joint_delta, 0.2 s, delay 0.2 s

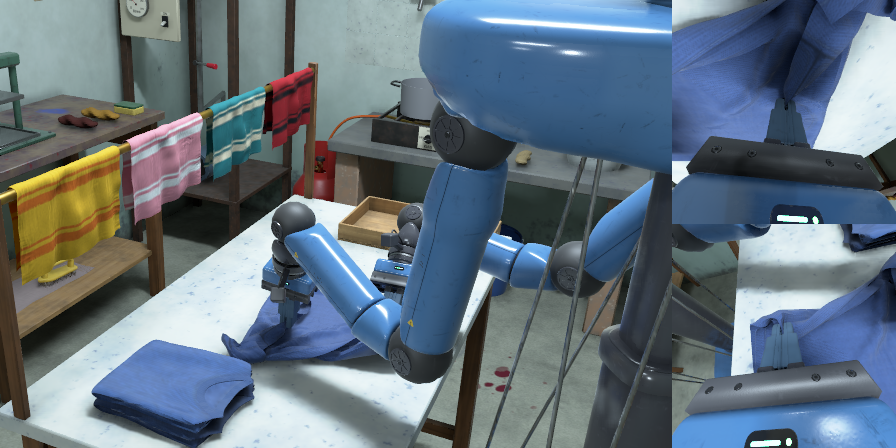R joints -42 29 67 52 -106 87, 324 233 65, -67 42 -62, 55 83 -3, 3. L joints 31 2 115 8 -106 -63, 428 393 34, 22 -2 -97, 55 83 11, 3. Torso joints 641. Base. Camera -790 598 759, 90 -21 -39, -21 -98 5

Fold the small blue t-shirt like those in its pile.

R500501499500500501497 L526517533514496492502 B500500500
